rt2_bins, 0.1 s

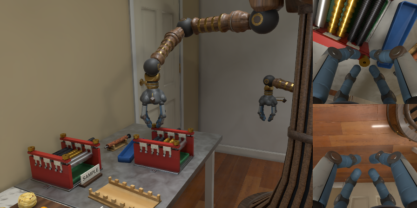R 421 -357 725, 0 -1 -100, 32 95 -1, 31, tips 0 -25 178, 26 0 179, 0 26 178, -26 0 179. L 377 672 909, 0 0 -100, -18 98 0, 37, tips 0 28 178, 28 0 179, 0 -28 179, -28 0 178. Base. Camera -685 1362 1309, 81 -54 -23, -56 -83 -3

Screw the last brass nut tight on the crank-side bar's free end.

0 128 128 128 128 128 128 214 128 128 128 128 128 128 128 128 128 128 128 128 128 128 128 128 128 128 207 128 128 128 128 128 128 128 128 128 128 128 128 128 128 128
